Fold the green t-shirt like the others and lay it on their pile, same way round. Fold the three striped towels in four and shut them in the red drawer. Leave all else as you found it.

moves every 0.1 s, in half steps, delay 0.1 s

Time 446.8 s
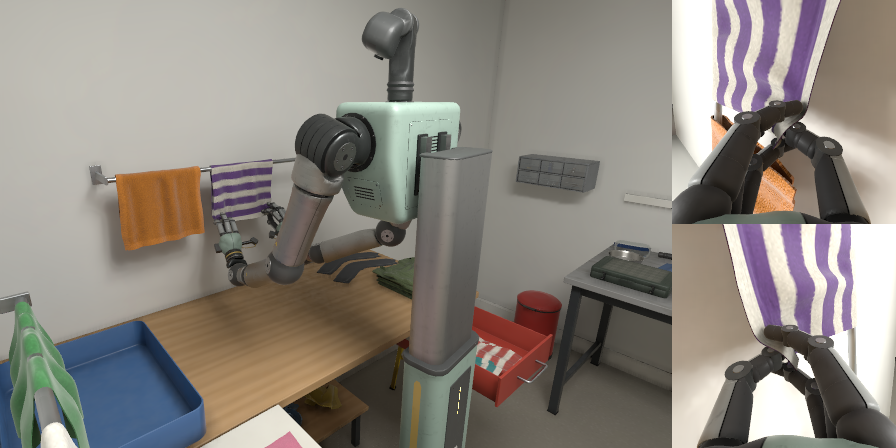C517 R435604628436439547549420465000t500500643i523489640m500515650r477486639e547606565 L398606596460440569470580552000t500500643i523510641m500485650r477514639e469604488

R528486474496500494500 L526484472494500496500
R530486472496502494500 L528482470494500496500
R530486472496502494500e548512491 L528482470494500496500
R530486472496500494500e548510493 L528482470494500496500e507506444
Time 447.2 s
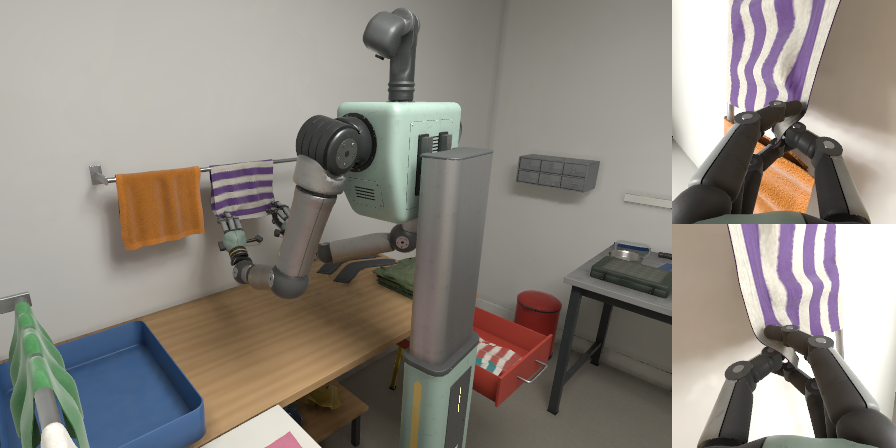C517 R440601622433444549545417467000t500500643i523489640m500515650r477486639e557610561 L404602589459444572472583549000t500500643i523510642m500485650r477514639e473608476

R530486474496500494500 L528484472494500498500
R528488476498500496500 L526484474494500498500
R524490480498500496500 L520486476496500498500
R518490482498500496500 L518488480496500498500
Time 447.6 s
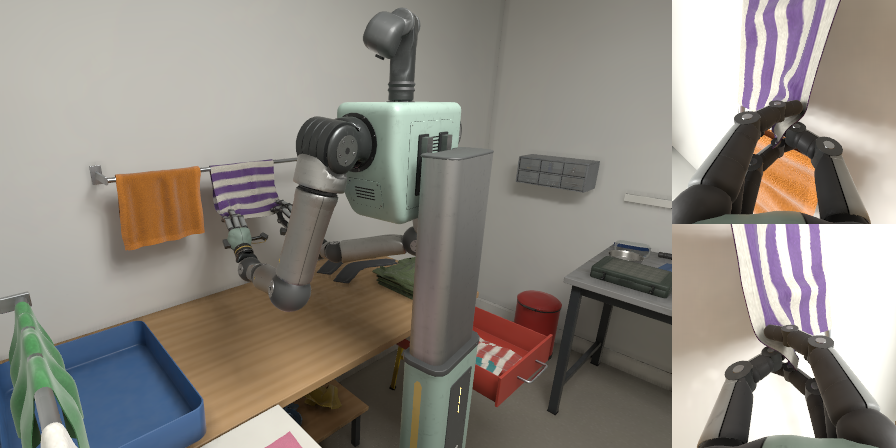C517 R446599616431448550542414469000t500500643i523489640m500515650r477486639e568612558 L409599584458449574474586545000t500500643i523510642m500485650r477514639e475609464

R512492490 L512494488
R508496498500500500500
R504500500 L500498498
hold
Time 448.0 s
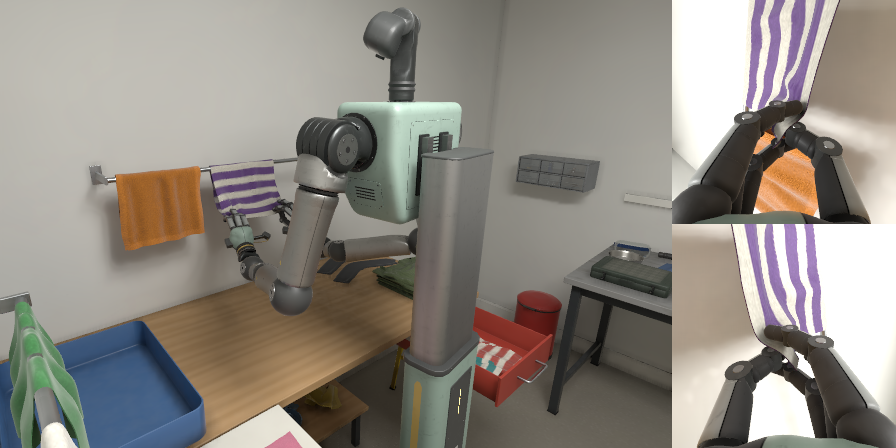C517 R448598614430450551541414471000t500500643i523489640m500515650r477486639e571612557 L411598581457450575475587543000t500500643i523510642m500485650r477514639e476609459

hold
L502498498
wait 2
R506488498498500498500 L504486496498500498500
R510476494496500494500 L506474492496500496500
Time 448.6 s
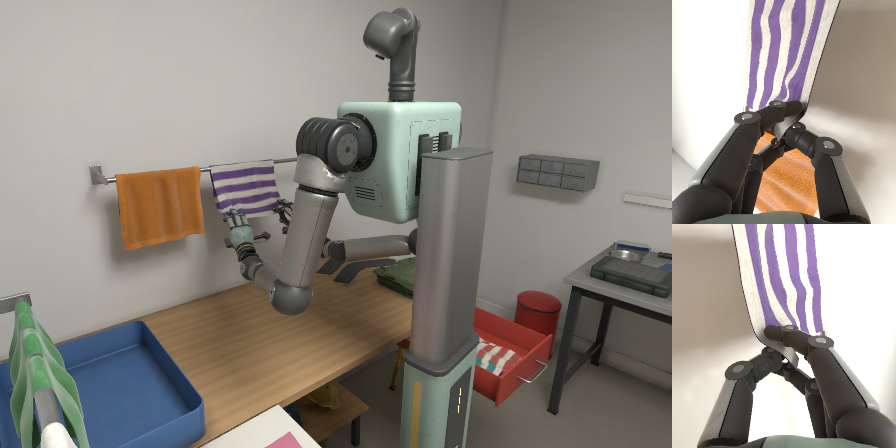C517 R447598614430450551541414471000t500500643i523489640m500515650r477486639e572612557 L411598581457450575475587543000t500500643i523510642m500485650r477514639e476609459

R512466490496500494500 L510466488494500496500
R512462490496500494500 L512464488492500496500
R512460490496500492500 L510460488492500496500
R512458490494500492500 L510456490492500496500
